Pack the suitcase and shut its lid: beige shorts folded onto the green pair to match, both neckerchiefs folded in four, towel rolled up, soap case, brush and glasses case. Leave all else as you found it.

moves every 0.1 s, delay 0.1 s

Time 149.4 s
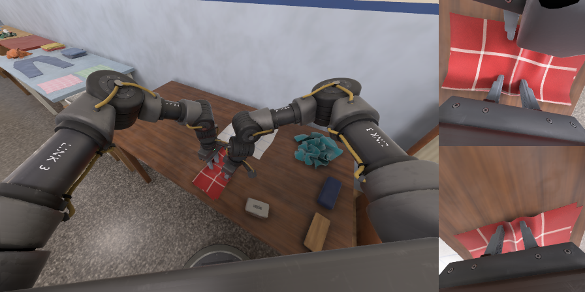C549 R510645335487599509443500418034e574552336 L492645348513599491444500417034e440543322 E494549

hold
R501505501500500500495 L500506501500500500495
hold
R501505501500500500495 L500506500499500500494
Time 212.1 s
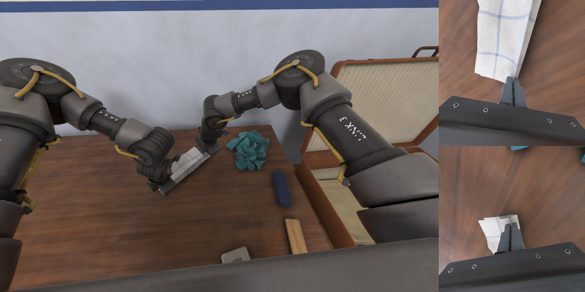C549 R483638356482597516572525435002e546537334 L445638314483597516572524434002e410536318 E494549

R504505496 L504505495
R501502498 L501502498500500501500
hold
hold
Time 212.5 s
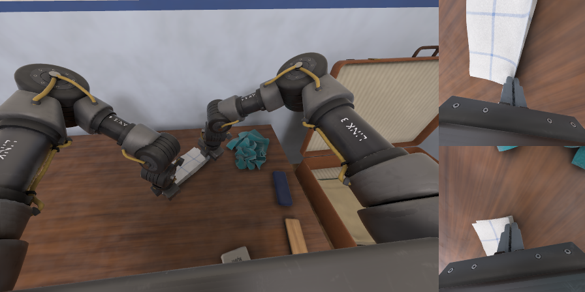C549 R485641354482597516572525435002e548538334 L447641312483597516572524434002e414539319 E494549

hold
R503500498499500499514 L502500497499500499514
R506499495498500497520 L505500495498500498520
R507499494497500496500 L506499494497500497500
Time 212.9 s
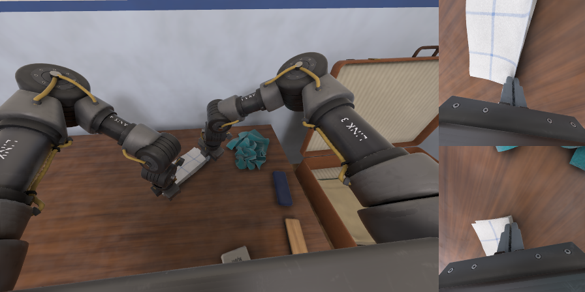C549 R486641354483597516572523435002e548538334 L448641312483597515572523434008e414539319 E494549

R506499494497500496521 L506499495497500496508
R505499494496500496500e495496499 L506499494497500496500
R506500494496500496500e495496499 L507500494496500496500
R506500494497500496500e496496499 L507500494496500496500
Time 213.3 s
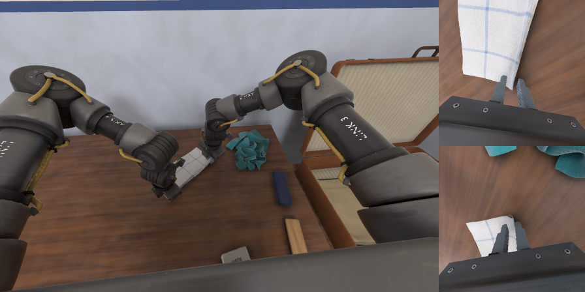C549 R488641351488599511573516434022e547537334 L450641309488599511573517433023e412540319 E494549

R507501494497500497500e497497499 L507500494496500496500
R507500494496500497500e497497499 L507500493497500496500
R508500493496500496500e496499499 L507500493497500496500
R507500493497500496500 L507500493496500496500
